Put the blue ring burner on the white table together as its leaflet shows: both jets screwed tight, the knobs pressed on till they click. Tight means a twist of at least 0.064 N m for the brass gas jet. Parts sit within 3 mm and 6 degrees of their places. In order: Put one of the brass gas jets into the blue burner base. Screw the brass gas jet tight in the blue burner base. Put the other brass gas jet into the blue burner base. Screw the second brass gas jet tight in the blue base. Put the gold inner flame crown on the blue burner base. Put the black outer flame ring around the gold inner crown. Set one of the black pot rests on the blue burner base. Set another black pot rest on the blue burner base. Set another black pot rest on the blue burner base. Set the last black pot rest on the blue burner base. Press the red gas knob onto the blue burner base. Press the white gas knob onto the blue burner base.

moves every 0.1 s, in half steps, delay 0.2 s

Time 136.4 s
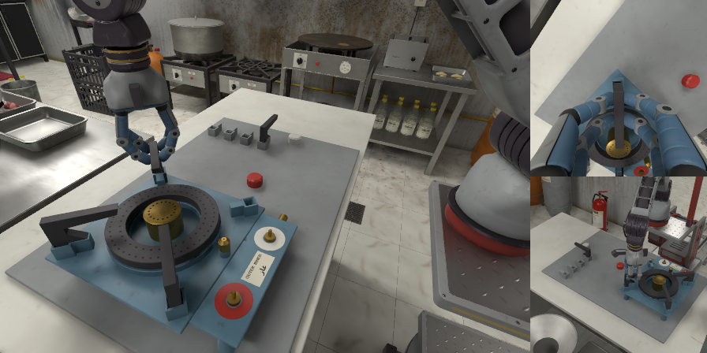C536 R450570358504600502593496535008t518488646i518513646m482512646r482488646e538479350

R501512498
R500510500
R500510500
R500510500
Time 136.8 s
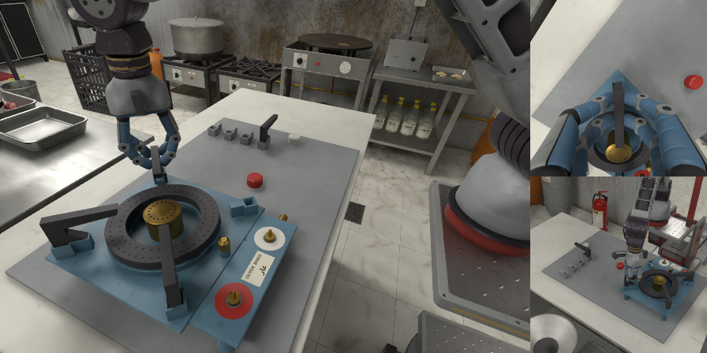C536 R450573358504600502593496535008t518488646i518513646m482512646r482488646e537479350

R501508498
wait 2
Rt500508497i500488496m500487495r500512495
Rt500500501i500499500m500499500r500501500
R500502500t500499500i500501500m500501500r500499500
R500500500
Rt500499499i500500499m500500499r500500499
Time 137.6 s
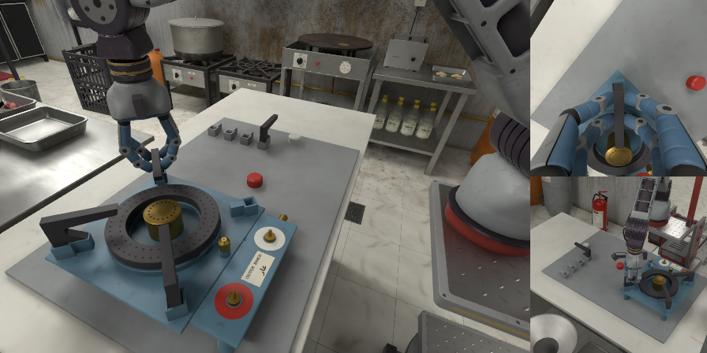C536 R450574358504600502594496535010t518487647i518514646m482513647r482487647e537480350

Ri500501500m500501500r500499500
Rt500495500i500504500m500504500r500495500
Rt500494500i500507500m500507500r500492500
Rm500505500r500494500
R500498500i500503500r500497500
R502480501i500500501
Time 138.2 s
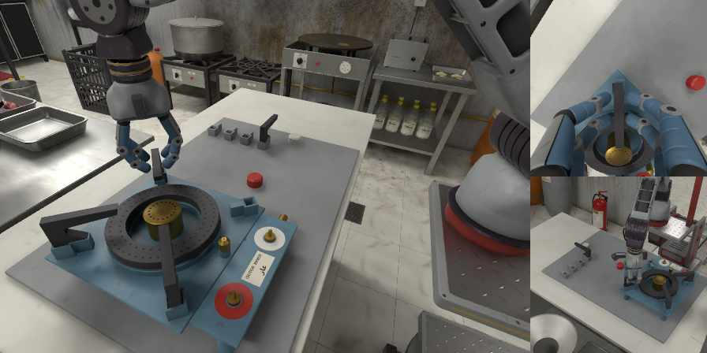C536 R450574358504600501593496535022t518481646i518519646m482519646r482481646e536480350

R504456501500498500500
R512446513500486500500
R524456528500470500500
R539478551499450502500
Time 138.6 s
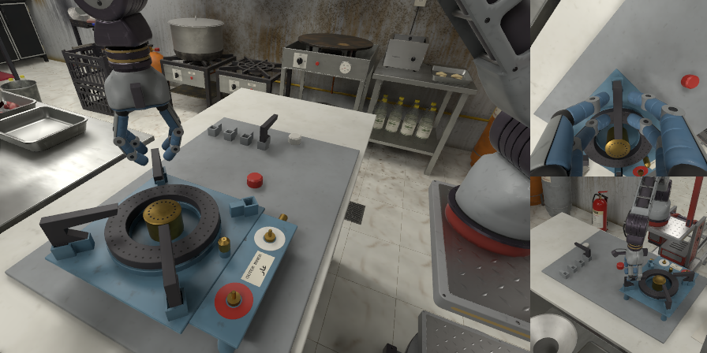C536 R450568358504600502593496536025t518480646i518521647m482520646r482480646e538479350

R555498565499434502500
R564510575500424500500
R565510578502420501500
R564512580499418502500
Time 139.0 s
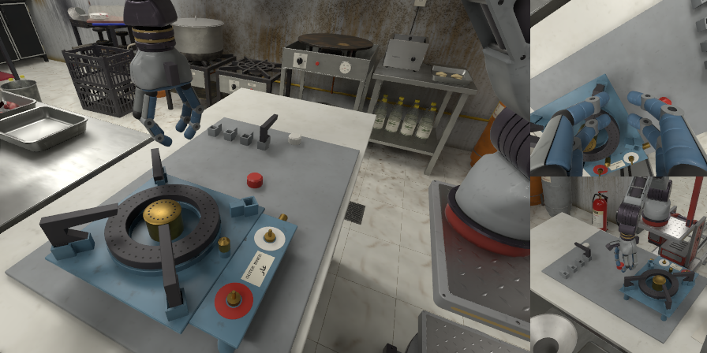C536 R459565369502600502573497568024t518480646i518520647m482520646r482480646e545472354

R564512580499418502500
R566512580500420500500
R567512578500420500500
R567512578500418500500
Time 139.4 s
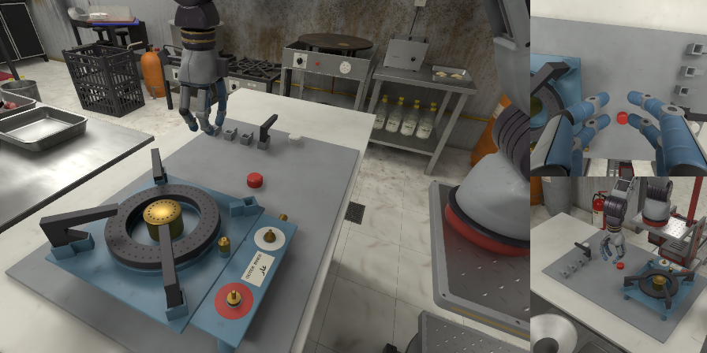C536 R472567385500600502525498597024t518480646i518520647m482520646r482480646e554466360

R565512578500418500500
R564512580500418500500
R564512580501418498500
R564512580501420498500
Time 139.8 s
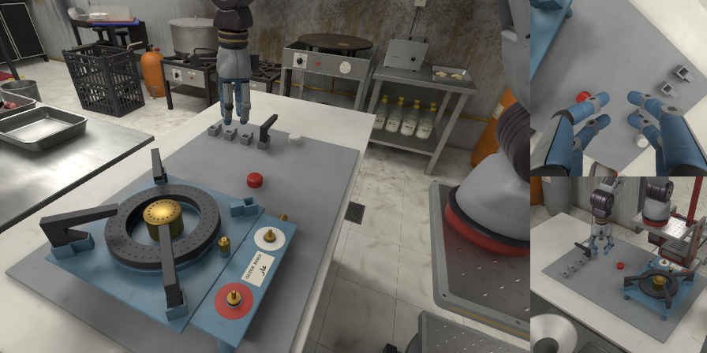C536 R485570401499600501469498595024t518480646i518520647m482520646r482480646e561462367

R563512577501420498500
R557514570501428498500
R549516559501438498500
R533524538501460498500
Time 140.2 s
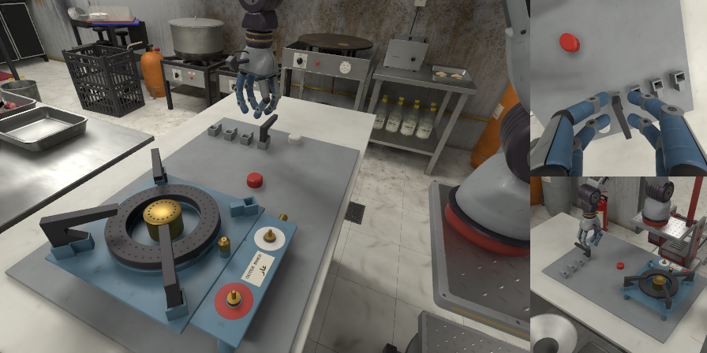C536 R498572417499600500423499564024t518480646i518520647m482520646r482480646e567461374

R518532520500478500500
R506528507
hold
hold
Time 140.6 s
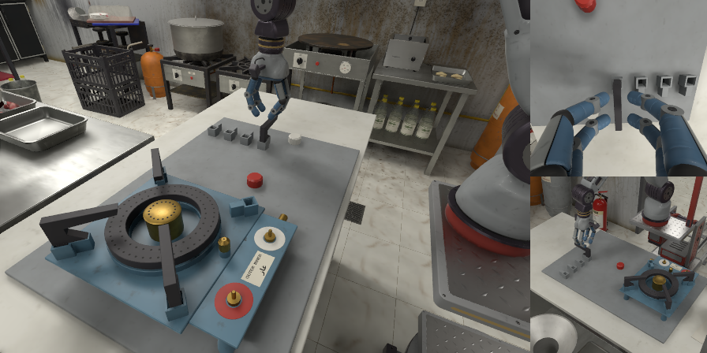C536 R504578424500600500409500542024t518480646i518520647m482520646r482480646e568461379

hold
hold
R500518500
R501536498t500501500i500498500m500499500r500501500
R501544498t500504500i500495500m500495500r500505500
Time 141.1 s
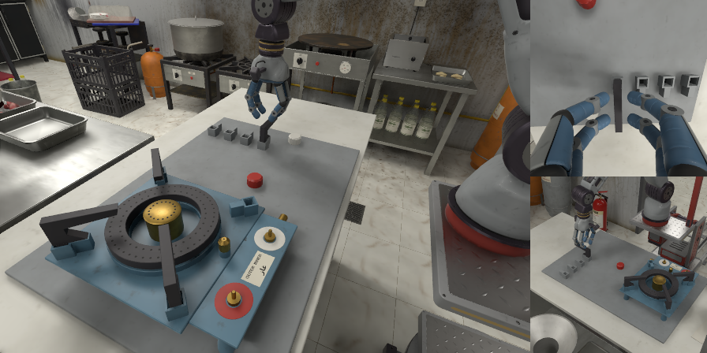C536 R504578424500600500409500542024t518480646i518520647m482520646r482480646e568462379

R501534498i500495500
R500522500t500504500i500495500r500505500
Rt500504500i500495500m500495500r500505500
Rt500504500i500495500m500495500r500505500
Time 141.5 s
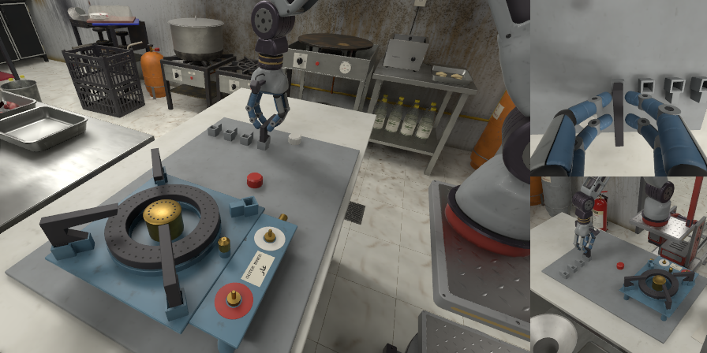C536 R504586424500600500409500542017t518484646i518516647m482516646r482483646e565464381

Rt500504500i500496500r500505500
Rt500502499i500494498m500496498r500505498
Rt500509496i500485493m500487494r500514494
Rt500515493i500477488m500478489r500522489
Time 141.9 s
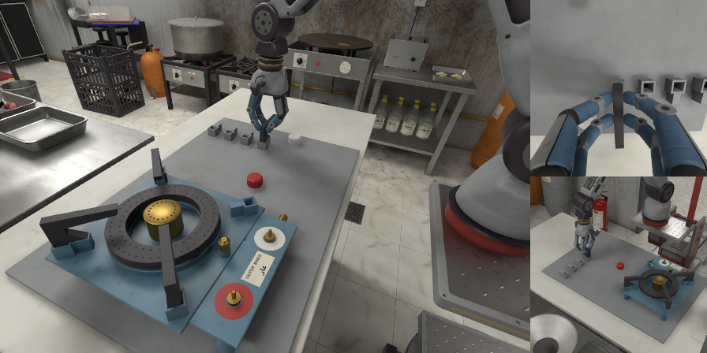C536 R504587424500600500409500542011t518486647i518513647m482514647r482486647e564465381

Rt500516492i500476487m500477488r500523488
Ri500477488
R500484500m500478489
R500458500
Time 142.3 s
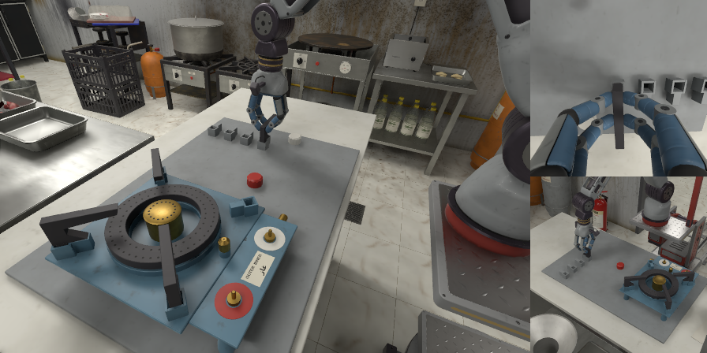C536 R504587424500600500409500542008t518487646i518511646m482512646r482488646e564465381

R499434491500492500500
R496424475501480498500
R493436450501462498500
R488460425500442500500
